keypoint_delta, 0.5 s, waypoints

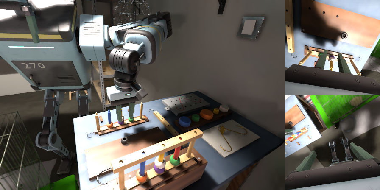R -381 72 441, 0 100 0, -98 0 -18, 110. L -46 321 407, 0 100 0, -89 0 -45, 34. Base. Camera 1153, 3 48 87, 100 -5 0

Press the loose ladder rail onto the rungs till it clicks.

R500500500 L674521532500500499500500500 B500500500
